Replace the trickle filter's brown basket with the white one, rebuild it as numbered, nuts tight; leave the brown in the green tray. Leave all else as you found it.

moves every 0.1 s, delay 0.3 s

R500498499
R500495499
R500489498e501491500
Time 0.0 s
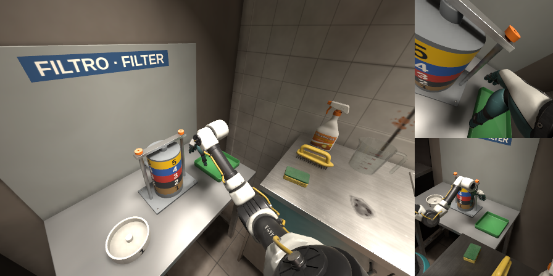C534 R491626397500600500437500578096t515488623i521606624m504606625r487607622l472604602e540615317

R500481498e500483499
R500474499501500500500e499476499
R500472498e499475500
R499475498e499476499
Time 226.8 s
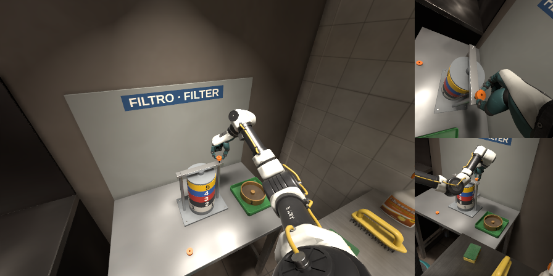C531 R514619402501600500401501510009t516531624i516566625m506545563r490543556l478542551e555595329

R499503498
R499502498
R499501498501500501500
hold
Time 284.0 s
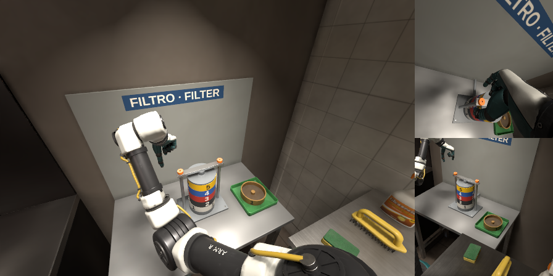C531 R455599375500600500497500600039t515509624i516584625m506543574r490540566l479539559e479608302

hold
hold
hold
hold
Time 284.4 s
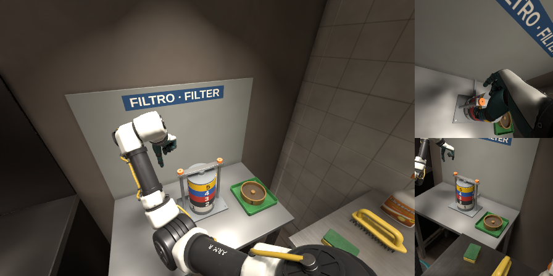C531 R455599375500600500497500600039t515509624i516584625m506543574r490540566l479539559e479608302

hold
hold
hold
hold
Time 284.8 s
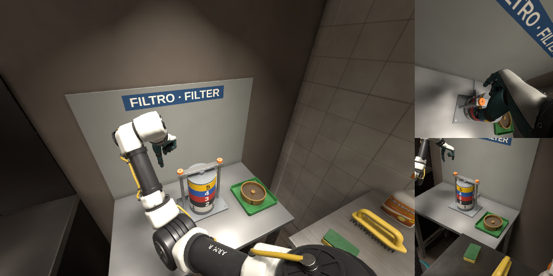C531 R455599375500600500497500600039t515509624i516584625m506543574r490540566l479539559e479608302

done
